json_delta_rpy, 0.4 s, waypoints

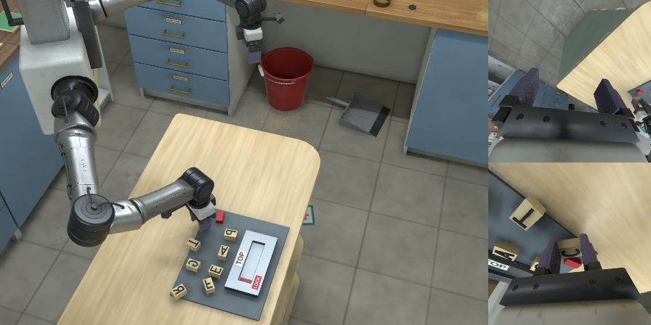R 337 -468 903, 0 0 -100, -38 92 0, 35. L 600 19 1122, 0 0 -100, 0 -100 0, 94. Camera 260 -1530 2368, 13 65 -75, 98 -21 -1

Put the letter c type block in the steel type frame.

{"right": {"position": {"x": 65.6, "y": -57.9, "z": 23.9}, "rotation": {"roll": 0.2, "pitch": 0.1, "yaw": 17.5}, "grip": 0.01}, "left": {"position": {"x": 0.2, "y": -0.4, "z": 0.2}}}
